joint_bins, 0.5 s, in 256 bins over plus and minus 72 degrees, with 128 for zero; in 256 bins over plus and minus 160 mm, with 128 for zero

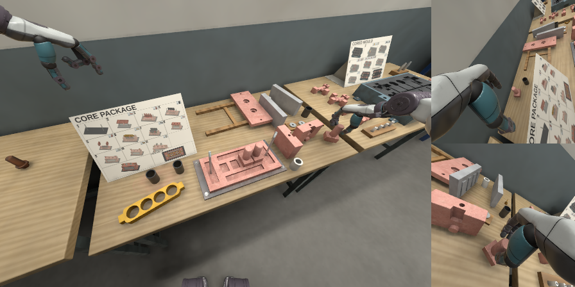R joints 102 79 -90 84 91 -38 -5, 735 -631 96, 0 -1 -100, 99 15 0, 44, tips 22 26 153, 30 90 155, 6 91 154. L joints 144 78 -107 100 103 -62 -8, 702 461 376, 0 -1 -100, -87 49 0, 66, tips 22 1 153, 21 -116 155, 8 -55 93. Torso joints 446. Base. Head 0 51. Camera 209 0 616, 63 0 -78, 0 -100 0

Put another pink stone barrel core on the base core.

128 128 128 128 128 128 128 60 128 130 128 128 120 128 128 122 129 128 128 128 128 128 128 128 141 128 128 128 128 128 128 128 128 128 128 128 128 128 128 128
